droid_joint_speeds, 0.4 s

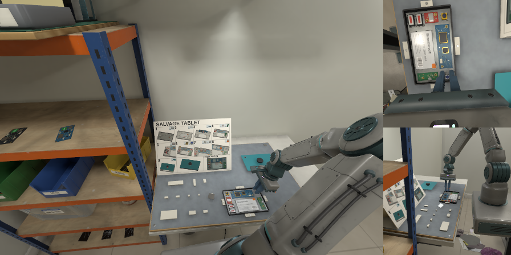R joints 76 36 36 125 -21 34 -112, 349 -242 44, 2 20 -98, 100 -7 0, 11. Torso joints 506. Base. Camera 9 136 731, 79 -12 -61, -16 -99 0

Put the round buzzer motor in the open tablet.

[-0.05, 0.05, -0.04, 0.00, -0.03, -0.05, 0.03, 0.92, 0.000, 0.000, 0.000, 0.000]
